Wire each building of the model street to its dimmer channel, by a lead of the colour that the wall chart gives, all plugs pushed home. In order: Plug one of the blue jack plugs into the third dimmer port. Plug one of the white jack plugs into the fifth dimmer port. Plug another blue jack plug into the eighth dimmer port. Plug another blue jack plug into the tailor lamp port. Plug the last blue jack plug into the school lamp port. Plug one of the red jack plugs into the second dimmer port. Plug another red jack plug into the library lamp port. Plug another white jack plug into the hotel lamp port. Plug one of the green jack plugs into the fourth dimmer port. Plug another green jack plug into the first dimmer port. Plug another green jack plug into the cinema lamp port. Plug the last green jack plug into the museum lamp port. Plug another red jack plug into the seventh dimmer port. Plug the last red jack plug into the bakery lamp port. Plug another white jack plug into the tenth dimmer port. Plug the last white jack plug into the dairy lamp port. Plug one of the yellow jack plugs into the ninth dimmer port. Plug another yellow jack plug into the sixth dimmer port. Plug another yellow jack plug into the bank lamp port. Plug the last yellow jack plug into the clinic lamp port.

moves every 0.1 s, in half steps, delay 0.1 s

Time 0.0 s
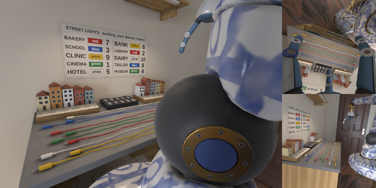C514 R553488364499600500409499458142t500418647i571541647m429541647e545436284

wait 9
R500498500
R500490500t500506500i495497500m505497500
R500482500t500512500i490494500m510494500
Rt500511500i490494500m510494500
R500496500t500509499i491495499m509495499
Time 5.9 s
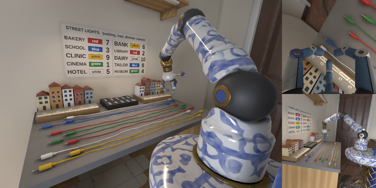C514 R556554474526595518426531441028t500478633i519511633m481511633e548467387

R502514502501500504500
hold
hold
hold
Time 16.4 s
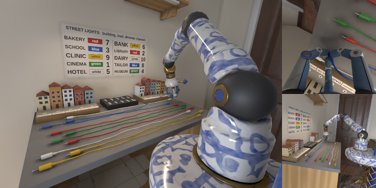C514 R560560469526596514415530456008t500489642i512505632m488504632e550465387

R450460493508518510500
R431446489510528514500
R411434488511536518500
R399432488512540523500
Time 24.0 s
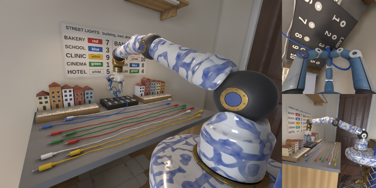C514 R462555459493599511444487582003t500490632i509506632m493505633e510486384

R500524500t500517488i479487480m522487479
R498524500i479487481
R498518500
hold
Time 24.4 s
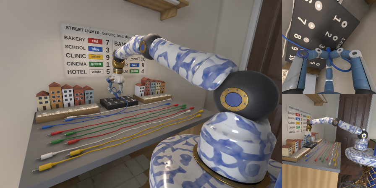C514 R462557458493599511444487582002t500491631i509506632m493505632e510486384

R498518502
hold
hold
R498512502t500515489i480487482m521487481
R498506502t500508497i488492493m512493493
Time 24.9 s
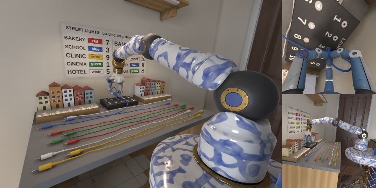C514 R462557458493599511444487582002t500491631i509506632m493505632e510487384

R498504502t500484511i510505509m489506509
R498502500t500472514i527515513m471516513
R498498500t500468514i530517512m468519512
R500494500t500465509i524514507m475515507
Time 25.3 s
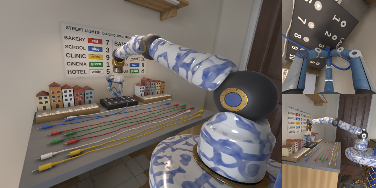C514 R462555459493599511444487582019t500485637i517510640m485509640e510486384

R500478500t500486501i511506502m489507502
R502466498t500496500
R502444498500498498500m499500500
R510426500503498496500
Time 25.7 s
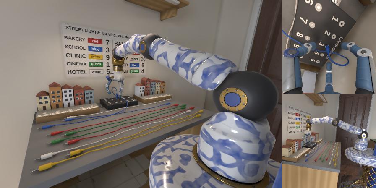C514 R462552459493599510444488582075t500454647i539522647m461523647e510486384

R537428509503494492500
R566442518506490489500
R591468527506488487500
R601488526507488485500
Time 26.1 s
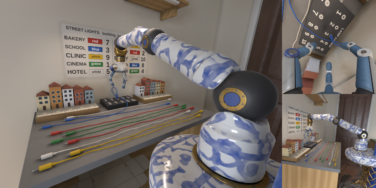C514 R470538461498599513440488579074t500455647i539522647m461522647e513480383

R605498527507488483500
R605498527509486483500
R607498528509486483500
R605498525507488483500
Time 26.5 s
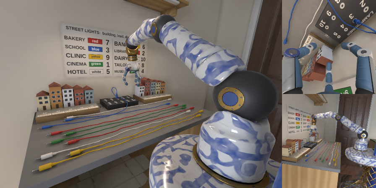C514 R495536467508598520430491571074t500455647i539522647m461522647e523468380

R607498528505488483500
R607498528505488483500
R616502531506490481500m491498501
R628504534506494481500m477491505
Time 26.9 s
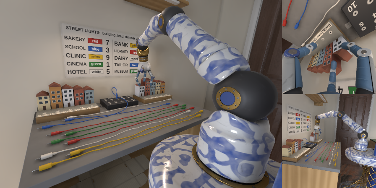C514 R513535472516595527421496561068t500455647i539522647m487534640e529463379

R625510538505494483500i499500500m471497506
R606502531503490482500m491498501
R601496526503490482500m499498500
R606502529505490483500
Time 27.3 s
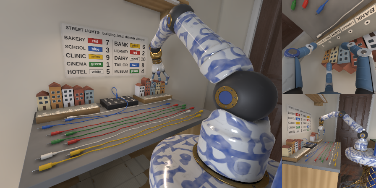C514 R541536480526591531417505556076t500455647i539523647m458523647e537462382

R600514530505490483500m502499500
R590528529505490483500
R556554526502494488500
R518576522501498494500
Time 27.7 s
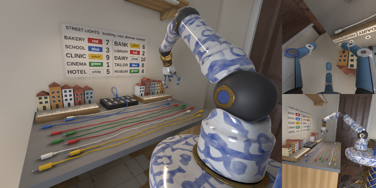C514 R560539485534587536415512551074t500455647i539523647m460522647e541464384

R497574516
R494562509
R497548504
R498542500
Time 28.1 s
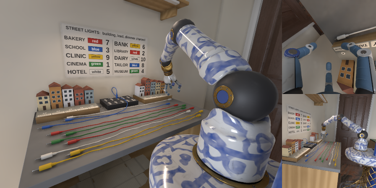C514 R562553489536586536415515550074t500455647i539523647m460522647e540472389

R504530491
R511518482
R517510475i501500500
R519504471
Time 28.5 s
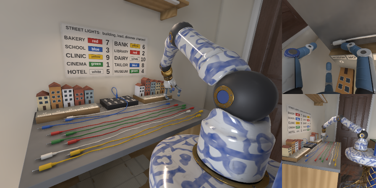C514 R563560487536586536415514550074t500455647i538522646m460522647e539473390

R519500471
R520498469
R520498469
R519500471
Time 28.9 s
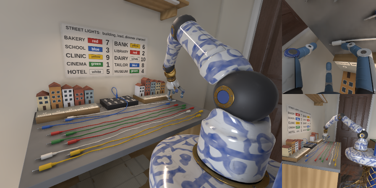C514 R568561480536586537414514550074t500455647i539523646m460522647e540466386

R519500475500500500500
R514500480
hold
R503500496
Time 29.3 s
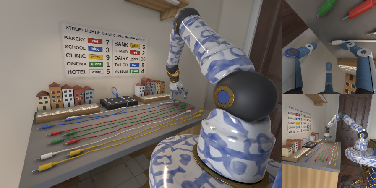C514 R571561475536586537414514550074t500455647i539523646m460522647e541463383

hold
hold
hold
hold
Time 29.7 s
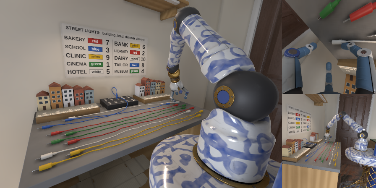C514 R571561475536586537414514550074t500455647i539522646m460522647e541463383

R500492500t500503498i498499498m503499498
R500484500t500508492i493496491m508496491
R500474500t500511489i489494487m511495487
R500470500500498500500t500511488i490494489m510495488
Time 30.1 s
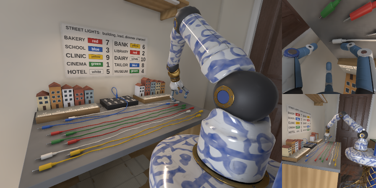C514 R571558475536586537414514550061t500461642i533519641m466519642e541462382

R498482500496494499500t500510493i491494494m509495493
R496494497491490496500i491495498m509495498
R493502495483480493500i495497499m505497499
R489504492477470492500t500502500i496498500m504497500
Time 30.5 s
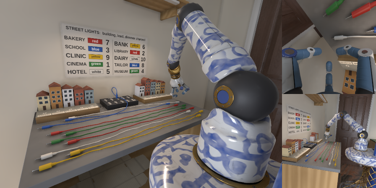C514 R570555475535587535412518544036t500473633i522513633m478513633e543461382

R488504490471460491500t500505500i498499500
R486506487467454490500t500500499i496498499m504498499
R484506489465452492500t500502497i492496496m508496496
R484508489465452494500t500500499i499499500m501500500
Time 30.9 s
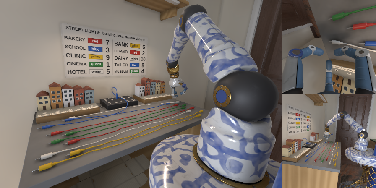C514 R567557472532591526405530510029t500475632i518511632m482511632e548462384

R486508489468454496500t500505499i497498498m503498498
R488506490474458497500t500502502i504502502m496502502
R492502490478468498500
R493502493484476499500t500500501
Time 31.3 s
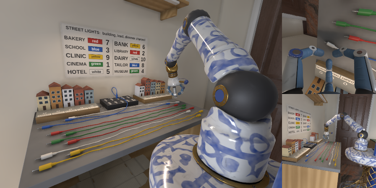C514 R564558469528595515409531472024t500478632i517510631m483510631e552465386

R494502497490486500500
R496502499496492501500
R500500500
hold
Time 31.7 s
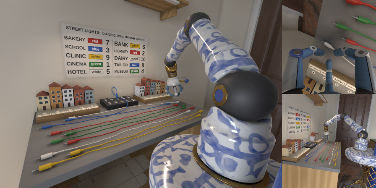C514 R563559469527596512412529461028t500478633i519511632m481511632e553466387

hold
hold
hold
R506510501500502500500
R514520502
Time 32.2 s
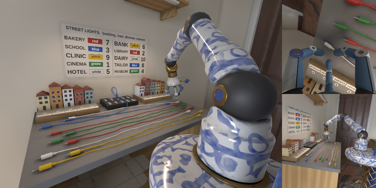C514 R564559469527596512412529462028t500478633i519511632m481511632e553466387

R520532504498504500500
R522538502
R516534503500502498500
R510526502
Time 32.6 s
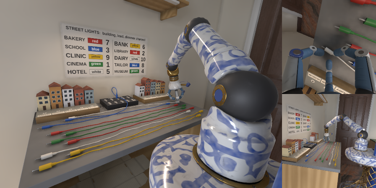C514 R568566469527596510412529463028t500478633i519511633m481511632e554469390

R504518501
R502514500
R500508500
hold
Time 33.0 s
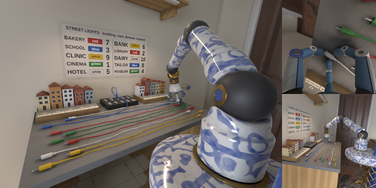C514 R568569470528595511412530464028t500478633i519511633m481511632e554471391

hold
hold
R500502498500502500500t500506500i496498500m504498500
R500504500
R500504500t500502500i496498500m504498500
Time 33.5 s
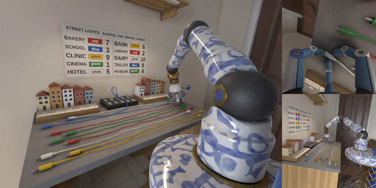C514 R568569470528595511411530464026t500479633i518510632m482511632e554471391

Rt500498500i496498500m504498500
Ri496498500m504498500
Ri496498500
Ri496498500m504498500
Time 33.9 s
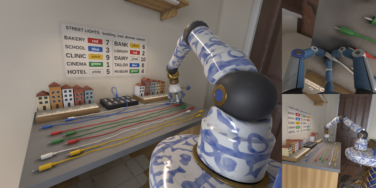C514 R568570470528595510411530464017t500481632i513507632m486508632e554472391

R502500500t500503499i497498498m503498498
R502494500t500510495i489494492m511494492
R500486500t500515490i482491484m518490484
R494476497t500514491i481490483m519490483
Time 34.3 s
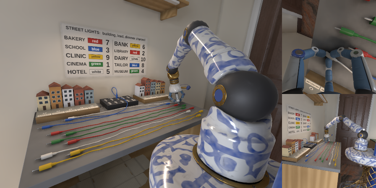C514 R568568470528595510411530465012t500484631i511505631m488506632e554471391

R491470494
R486466489
R482468487m520490483
R484476489i482492484
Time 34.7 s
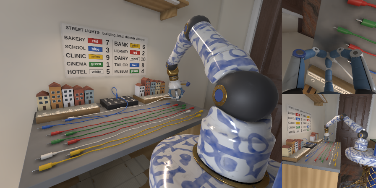C514 R566562468528595511411530464010t500485631i511505631m488505631e553467388

R489486494
R494492497
hold
hold
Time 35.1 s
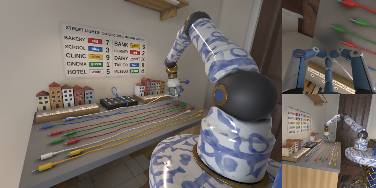C514 R564560467528595510411530464010t500485631i511505631m488505631e552465387

hold
R500500500t500507507i485494488m514494490
hold
Rt500507504i484494487
Rt500505501m515495489
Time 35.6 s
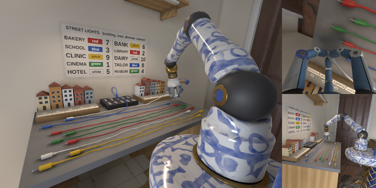C514 R564560467528595510411530464008t500488638i511504632m488505632e552465387

Rt500505499
hold
hold
hold
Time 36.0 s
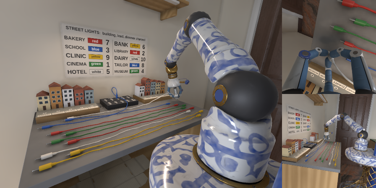C514 R564560467528595510411530464008t500489639i511504632m488505632e552465387

hold
hold
R490490500501504504500
R476476500505510507500
R453456500510520512500
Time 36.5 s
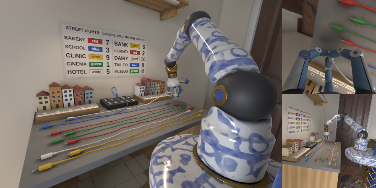C514 R562558467526596511409528468008t500489639i511504632m488505632e552464386

R433440500513528517500
R412428502514536521500
R398428502516542525500
R388440502515546529500
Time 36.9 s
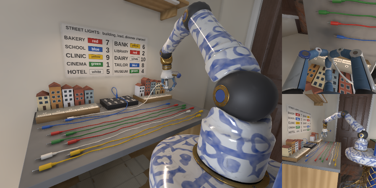C514 R543544467515597516401516495008t500489639i511504631m488505632e547458380

R384454503512548533500
R377470504512550535500
R373482503510550534500
R372492501508552536500
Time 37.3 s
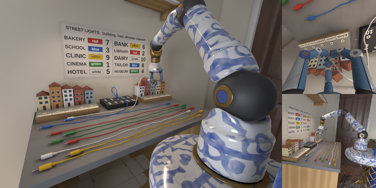C514 R520537468501598522404495528008t500489639i511504631m488505632e542457378

R371498503507550538500
R371502503505550540500
R374508501503550541500
R396534501501542537500
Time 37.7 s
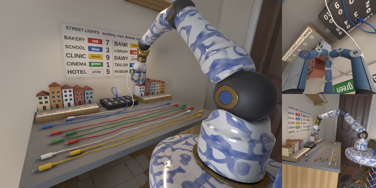C514 R489537469483594529430468564008t500489639i511504631m488505632e531460377

R424560503501534529500
R457572502500522520500
R486564501500510510500
R500542500
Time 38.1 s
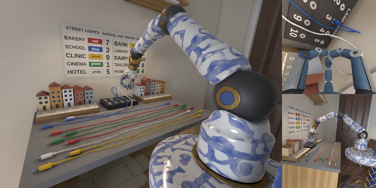C514 R478548469475591532447459575008t500489639i511504631m488505632e527464379

R502524500502500502500
hold
hold
hold
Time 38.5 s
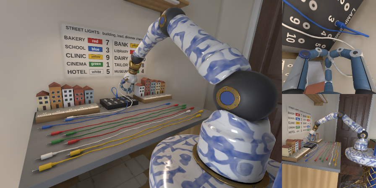C514 R478552469474591533448458575008t500489639i511504631m488505632e527465380

hold
hold
hold
hold
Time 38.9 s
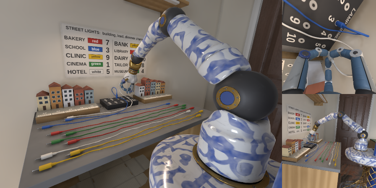C514 R478552469474591533448458575008t500489639i511504631m488505632e527465380

hold
hold
hold
hold
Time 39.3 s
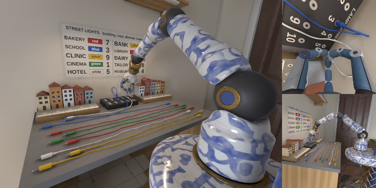C514 R478552469474591533448458575008t500489639i511504631m488505632e527465380

R500504498500502500500
R501508494500502498500
R499512492503502494500
R500516490503504494500
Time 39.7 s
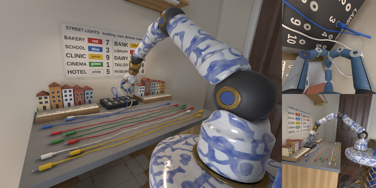C514 R478554468476591534448458575008t500489639i511504631m488505632e526465379

R501516496503504496500
R501512504
R503508509
R503506509
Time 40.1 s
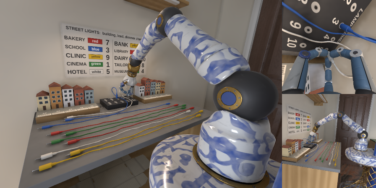C514 R479557469478591536449458575008t500489639i511504631m488505632e524466379

R501508506
R499510504
R500510500
R500512500
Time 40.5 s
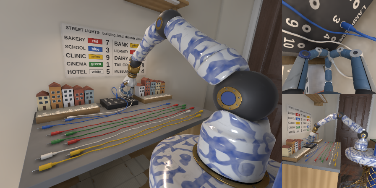C514 R479558469478591536449458575008t500489639i511505631m488505632e524467380

R500512500
R500512498
hold
R500506500
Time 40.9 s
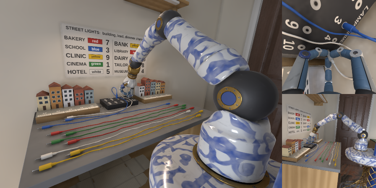C514 R479559469478591536449458575008t500489639i511505631m488505632e524467380

hold
R500506500
Rt500503499i487495491m512496492
R500502500t500501499i495498497m504498497
R500500500t500499500i501500500m499500500
R500498500t500498500i501501500m499501500
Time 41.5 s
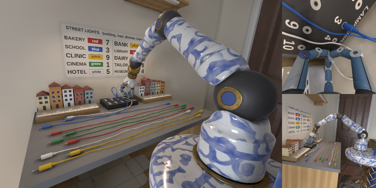C514 R479559469478591536449458575009t500489639i511505632m487505632e524467380

R500498500498500500500t500498500i502501500m499501500
R500494502493500495500t500497500i502502500m498502500
R499488504485500491500t500494498i505504500m496504500
R499482504478500486500t500489496i509506500m491507500
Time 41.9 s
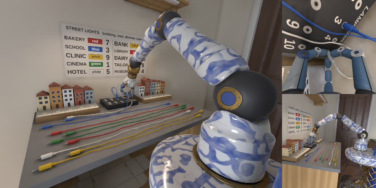C514 R479558469480593532448462577014t500486639i513506632m485506632e523470382

R499480506475500483500t500493496i507505501m494505501
R499480504477500484500t500497496i503503501m497503501
R500484502482500487500t500501497i499500500m501500500
R502492500491500492500t500502498i497499500m503499500
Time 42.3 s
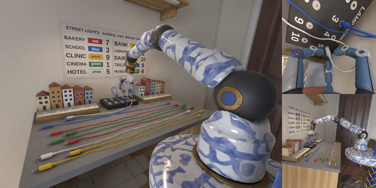C514 R478555470490598518445479581030t500478635i520511632m479511633e520479386

R500498500496500497500i498499500m503498500
Rm503499500
hold
Rt500502500i498499500m502499500
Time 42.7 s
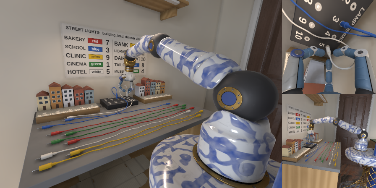C514 R479554470493599513444485582025t500480633i518510632m482510633e519485388

R502502500t500504500i496498500m504498500
Rt500504500i496498500m504498500
R500500502t500504500i496498500m504498500
Rt500504500i496497500m504497500
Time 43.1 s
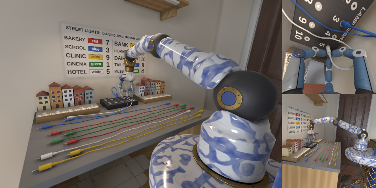C514 R479554470493599513444485582016t500484633i514508632m486508633e519485389

R500502500t500504500i496497500m504497500
Rt500504500i496497500m504497500
R500502500t500504500i496498500m505498500
R500504500t500505500i496498500m505498500
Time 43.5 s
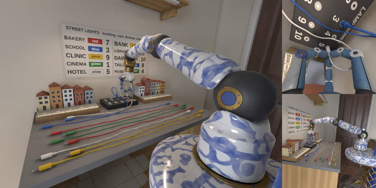C514 R479554470493599513444485582007t500488633i510505633m490505633e519485389

R500508500t500505500i496498500m505498500
R500512500t500500499i499499499m501499499
R500518500t500507495i490494492m510494492
R500522500t500512491i483490485m517489484
